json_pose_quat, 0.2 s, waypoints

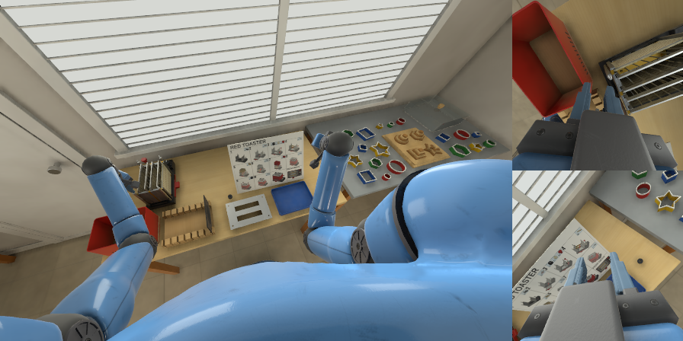R 510 -421 371, 62 -29 -73, -59 -78 -19, 40. L 583 436 227, 7 16 -98, 81 -58 -3, 24. Base. Camera 99 -19 914, 54 -15 -83, -27 -96 0
{"right": {"position": [0.510, -0.421, 0.371], "rotation": [0.031, 0.870, -0.327, 0.367], "gripper": 0.040}, "left": {"position": [0.583, 0.436, 0.227], "rotation": [0.052, -0.886, -0.455, -0.069], "gripper": 0.024}, "base": [0.000, 0.000, 0.000]}

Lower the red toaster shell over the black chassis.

{"left": {"position": [0.571, 0.451, 0.220], "rotation": [0.064, -0.847, -0.523, -0.071]}}
